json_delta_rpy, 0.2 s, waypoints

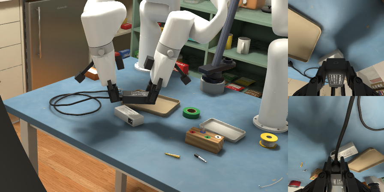R 523 9 892, -22 16 -96, -59 -81 0, 21. L 417 78 892, 21 -16 -96, 59 80 0, 44. Camera 1353 1056 1483, -62 -67 -41, -75 65 7

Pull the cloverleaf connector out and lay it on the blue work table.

{"right": {"position": {"x": 15.4, "y": -11.4, "z": -0.5}, "rotation": {"roll": -0.2, "pitch": -0.3, "yaw": -0.3}, "grip": 0.00}, "left": {"position": {"x": -0.6, "y": 1.2, "z": 0.4}, "rotation": {"roll": -0.1, "pitch": -0.2, "yaw": 0.1}, "grip": 0.39}}
